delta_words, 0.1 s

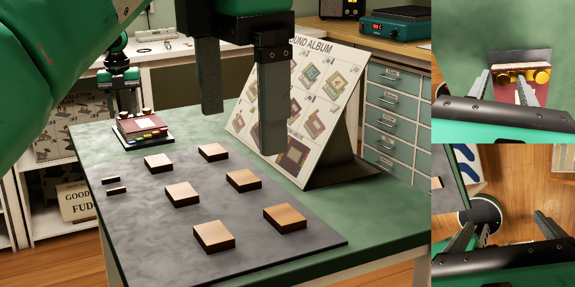R 12 141 419, 1 100 0, 40 0 -92, 110. L -282 417 1347, 0 100 0, 99 0 12, 51. Camera 474, -2 36 93, 100 6 0

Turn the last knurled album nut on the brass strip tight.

R right 0 tipaway 0 L up 22 open 1
